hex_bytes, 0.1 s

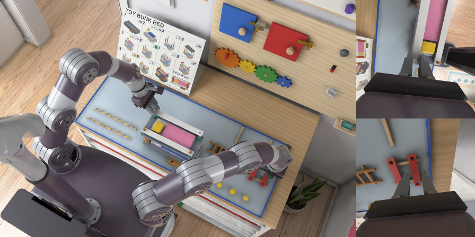R 369 1433 422, 0 100 0, 88 0 -47, 33. L -106 1262 643, 34 92 -19, -47 0 -88, 20. Base. Camera 2188, -1 90 43, 100 1 0

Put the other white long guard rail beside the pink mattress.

800800800800800800A747ED7FD831800800800E62800800800
